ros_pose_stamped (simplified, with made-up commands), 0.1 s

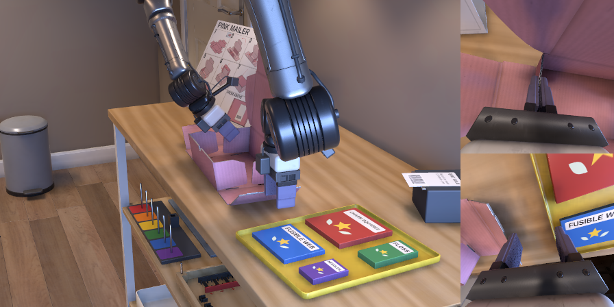R 183 -103 59, 0 1 -100, -7 -100 -1, 60. L 236 312 63, 65 -4 -76, -6 -100 0, 2. Base. Camera -397 -1339 645, 34 88 -34, 93 -36 -1
right_pose: {position: {x: 0.1834, y: -0.1026, z: 0.0592}, orientation: {x: -0.999, y: 0.034, z: -0.001, w: 0.003}}
right_gripper: {position: 0.0602}
left_pose: {position: {x: 0.2358, y: 0.3122, z: 0.0626}, orientation: {x: 0.937, y: -0.030, z: 0.348, w: 0.013}}
left_gripper: {position: 0.0021}
base: {forward: 0.0000, left: 0.0000, turn_left: 0.000}

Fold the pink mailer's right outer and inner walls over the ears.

right_pose: {position: {x: 0.1824, y: -0.0931, z: 0.0507}, orientation: {x: -0.999, y: 0.034, z: 0.000, w: 0.002}}
left_pose: {position: {x: 0.2319, y: 0.3117, z: 0.0569}, orientation: {x: 0.931, y: -0.028, z: 0.363, w: 0.013}}
left_gripper: {position: 0.0000}
base: {forward: -0.0001, left: -0.0001, turn_left: 0.000}
